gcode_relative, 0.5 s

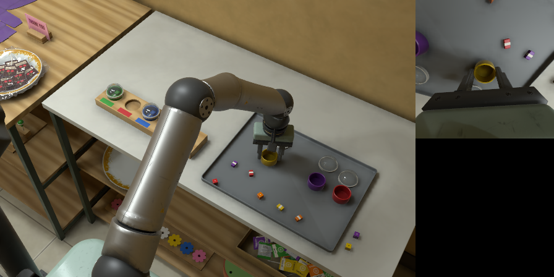R 635 -44 31, 0 0 -100, -47 89 0, 49. Base. Camera -213 -367 1181, 54 34 -77, 55 -84 1

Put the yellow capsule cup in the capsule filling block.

G91 G1 X-10.8 Y53.2 Z29.5 A0.0 B0.0 C0.0 S42.7
